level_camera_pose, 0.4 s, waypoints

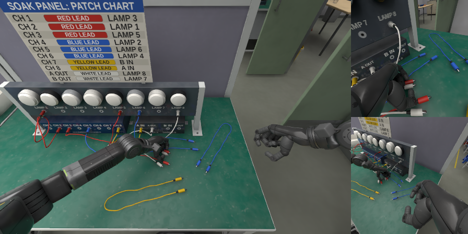R 274 458 276, -47 86 -20, -31 6 95, 13, tips 17 27 106, 17 67 108, 6 43 74, -10 40 66, -21 39 60. L -48 678 394, 38 91 -13, -33 0 -94, 16, tips 18 -27 107, 16 -72 112, 7 -44 74, -10 -39 66, -21 -39 59. Base. Head 0 47. Camera 1485, 0 73 68, 100 0 0
R569614319453586480469506595013t500500500i500500500m500500500r500500500l500500500 L488669348538591487467500406016t500500500i500500500m500500500r500500500l500500500 B500500500 E500500

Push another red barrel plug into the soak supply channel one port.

R569614319453586480470506595013 L485666347538591486466500406013t499501499i501504497m500500499r500499500
